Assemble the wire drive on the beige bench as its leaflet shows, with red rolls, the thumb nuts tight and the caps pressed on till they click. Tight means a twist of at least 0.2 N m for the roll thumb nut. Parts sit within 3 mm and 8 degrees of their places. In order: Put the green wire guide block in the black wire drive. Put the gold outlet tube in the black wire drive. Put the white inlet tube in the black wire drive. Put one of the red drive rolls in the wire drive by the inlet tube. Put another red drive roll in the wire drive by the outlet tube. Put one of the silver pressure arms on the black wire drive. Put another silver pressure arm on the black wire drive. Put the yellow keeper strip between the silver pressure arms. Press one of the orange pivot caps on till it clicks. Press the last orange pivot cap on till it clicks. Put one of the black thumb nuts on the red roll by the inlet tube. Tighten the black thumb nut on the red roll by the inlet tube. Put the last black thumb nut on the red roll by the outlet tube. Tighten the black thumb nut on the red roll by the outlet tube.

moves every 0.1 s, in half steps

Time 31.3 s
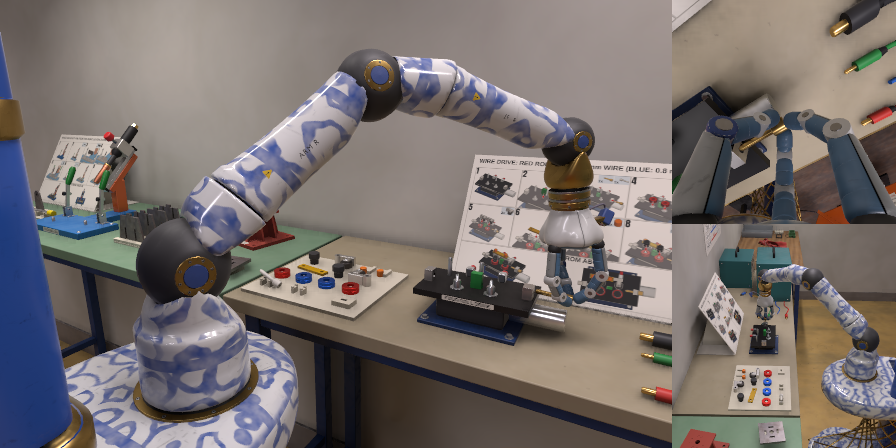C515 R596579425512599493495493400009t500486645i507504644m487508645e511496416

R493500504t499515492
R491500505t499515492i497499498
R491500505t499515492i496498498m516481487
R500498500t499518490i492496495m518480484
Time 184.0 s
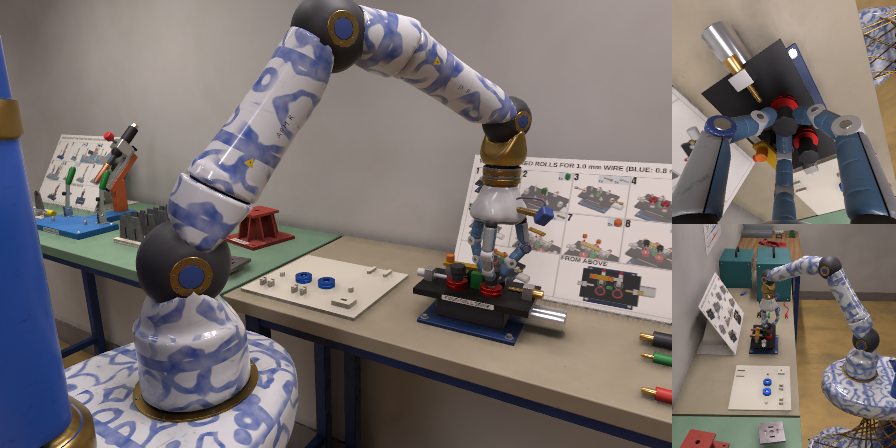C515 R567572437500600500401500515020t500483646i516509646m484509646e497480407

R501502501500604500500
R501502501499606501500
R501502501499604501500
R500502503499604501500
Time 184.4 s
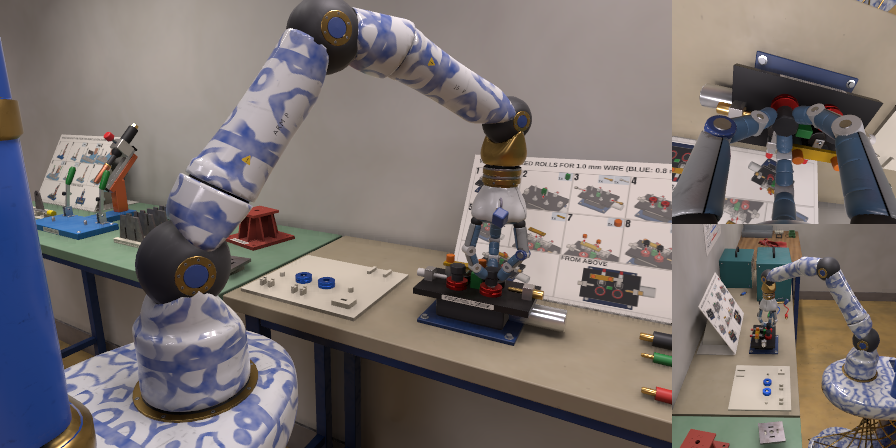C515 R567572437500600500433500574020t500483646i517509646m485509646e496480411

R501502501500604500500
R501502501500604500500
R501502501499604501500e492506526
R503502503499604501500
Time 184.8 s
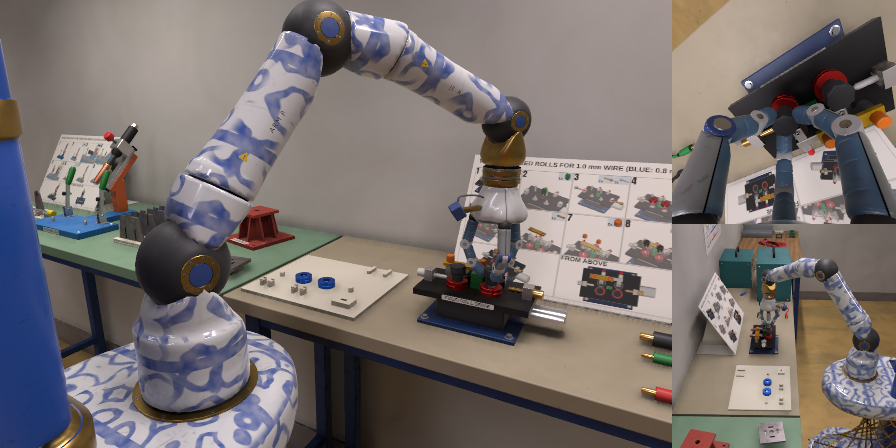C515 R567572437500600500505500600020t500483646i517509646m485509646e494481415

R503502503499604499500
R503502503500604500500
R503502503500604500500t500517491i478492488m519487487
R503502503500604500500
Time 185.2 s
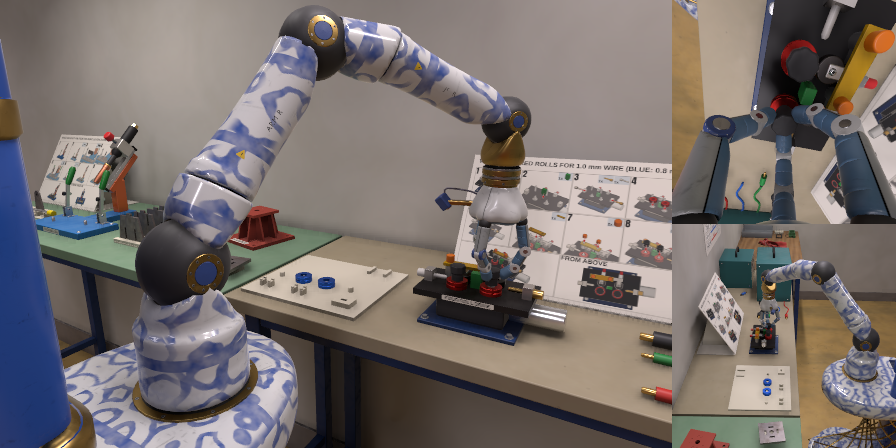C515 R567572437500600500580500560020t500482647i517508646m485508646e492482420

R503502503500604500500
R504502502499604501500
R504502502499604501500e493514531
R504502502499606499500
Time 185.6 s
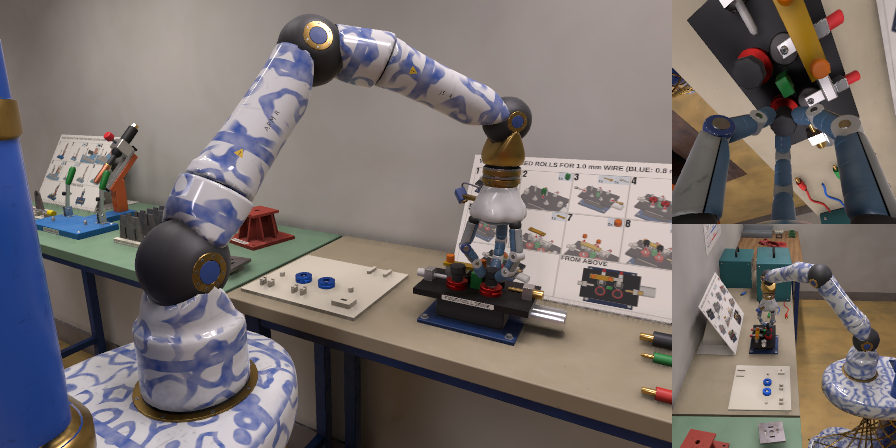C515 R567572437499600500600501495020t500482647i516508646m484508646e491484425

R503502500499604499500
R503502500500604500500
R503502500500604500500t500518491i481491489
R503502500499604499500
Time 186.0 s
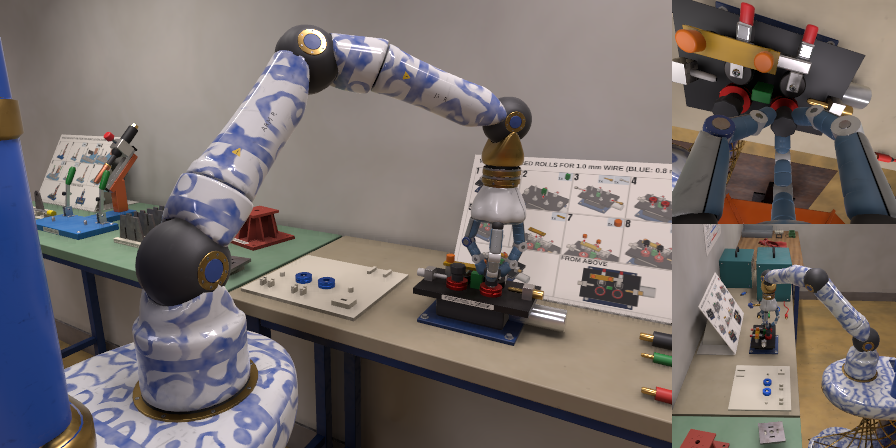C515 R567572437499600500567501426020t500482646i515509646m483508646e489486430

R503502500497604500500
R503502500499604501500e494524532
R503502500500604500500
R503502500499604499500
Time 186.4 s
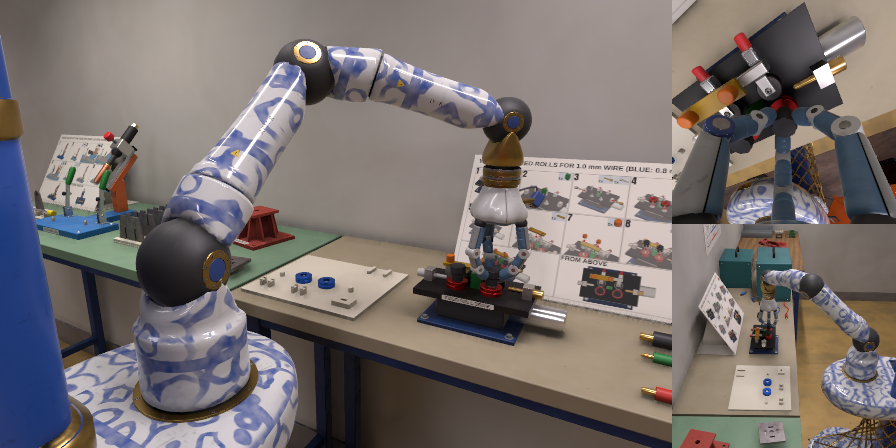C515 R567572437499600500495500400020t500483646i515509645m483508646e488491436

R503502500497604500500t500513494i486492492m517491491
R503502500499604501500t500504498i495497498m506497498
R501502499500596500500t500499500i500499500m500499500
R501502499500560500500t500498500i501500500m499500500
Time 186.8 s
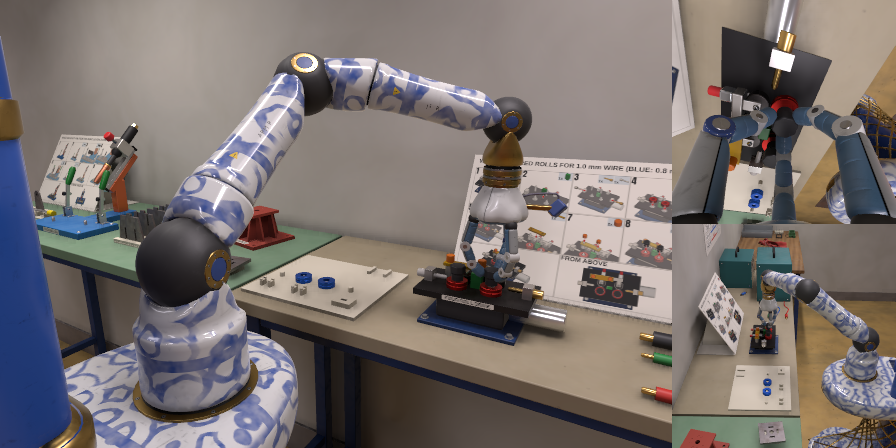C515 R567572437500600500427500432021t500483646i516510646m482510647e487495441

R503502500500522500500t500498500i501501500m498500500
Rt500498500i501501500
Rt500494500i505503500m495502499
Rt500494500i506503500m495502499
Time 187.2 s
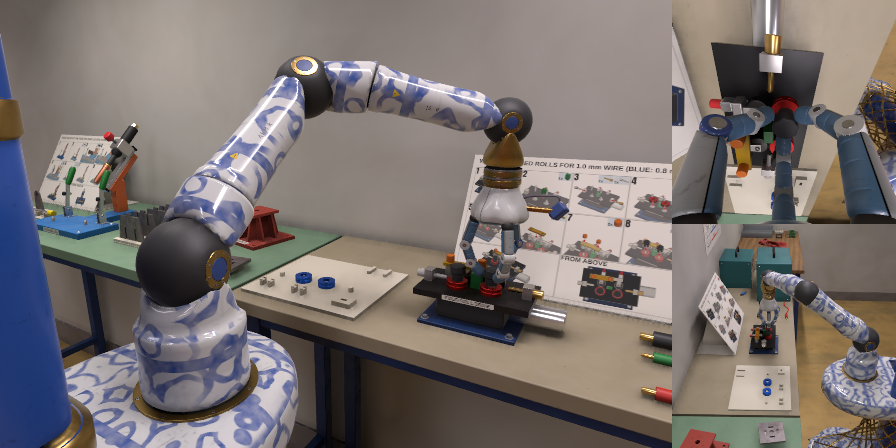C515 R567572437500600500416500446026t500480646i518511646m480511647e487496442

R500500500500490500500t500495500m496503499e498504504
R499500501500452500500m499502500
R499500501500412500500
R499498499500396500500
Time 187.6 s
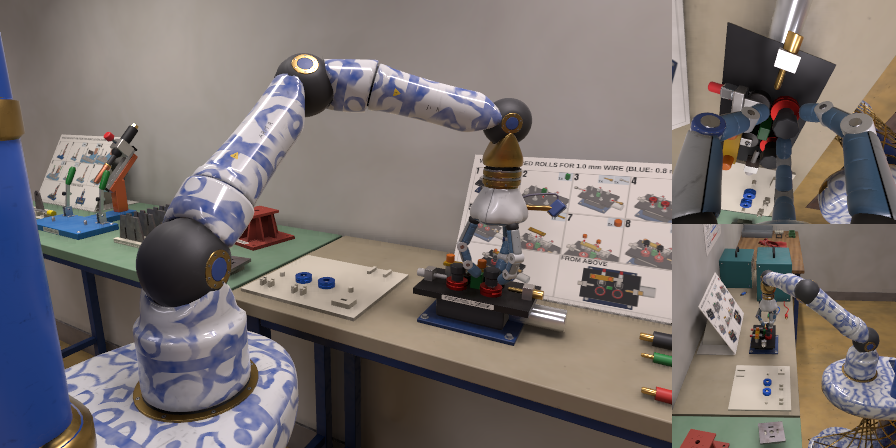C515 R567572437500600500439500421037t500474646i523513646m476514646e487494440

R499498499501394499500
R499498499501396499500
R500498500501394499500
R500500500500394500500
